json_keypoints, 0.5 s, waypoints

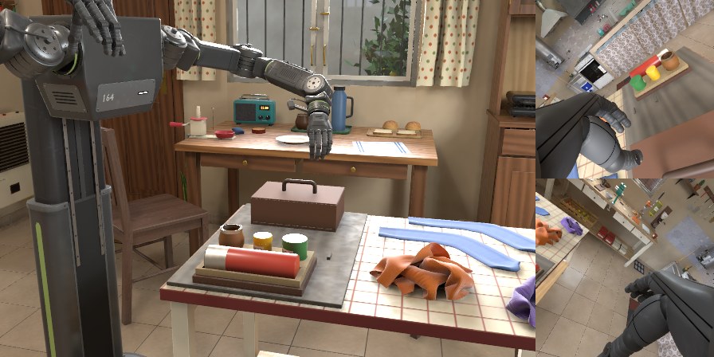R 398 -350 1284, 0 0 -100, 100 0 0, 81, tips 13 -10 103, 18 89 104, 3 90 105, -11 90 102, -24 88 86. L 467 338 988, 1 -10 -99, -47 88 -10, 33, tips 13 -17 104, 18 -62 105, 3 -63 105, -11 -63 102, -24 -65 92. Base. Camera 1036 -952 1305, -47 84 -26, 88 48 0
{"right": {"points": [398.4, -350.0, 1403.8, 347.9, -349.8, 1283.9, 448.5, -349.9, 1283.7], "thumb": [12.5, -10.4, 103.3], "index": [17.7, 89.0, 104.3], "middle": [3.3, 89.6, 105.3], "ring": [-10.5, 89.9, 102.2], "little": [-23.7, 87.8, 85.8]}, "left": {"points": [464.8, 350.9, 1107.5, 454.1, 361.3, 985.6, 479.0, 315.4, 990.8], "thumb": [12.7, -17.1, 104.3], "index": [17.8, -61.8, 105.3], "middle": [3.4, -62.7, 105.2], "ring": [-10.6, -63.2, 102.5], "little": [-23.5, -64.9, 91.5]}, "base": [0.0, 0.0, 0.000]}

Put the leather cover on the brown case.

{"right": {"points": [398.1, -349.8, 1403.9, 347.6, -349.6, 1284.0, 448.2, -349.6, 1283.8]}, "left": {"points": [415.5, 372.8, 1053.9, 409.3, 381.6, 931.4, 419.5, 329.4, 938.9], "thumb": [12.1, -16.3, 104.7], "index": [17.8, -63.0, 105.9], "middle": [3.4, -62.2, 105.2], "ring": [-10.6, -62.8, 102.5], "little": [-23.5, -64.7, 91.6]}}
